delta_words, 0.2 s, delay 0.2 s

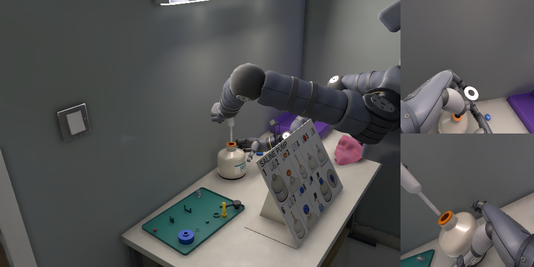R 122 689 1350, -83 39 -41, -44 0 90, 96, tips 15 -30 113, 21 123 113, 4 123 114, -13 124 110, -29 119 91. L 94 499 1332, 49 58 65, 80 0 -60, 8, tips 15 -31 124, 15 -64 125, 7 -45 63, -10 -43 56, -22 -42 50. Base. Camera 775, -2 40 92, 100 6 0

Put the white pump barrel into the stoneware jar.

R right 0t500500500i500500500m500500500r500501499l500501498 L down 17 near 1 tipaway 3 close 8t502486496i502514496m500500500r500500500l501501501 B500500500
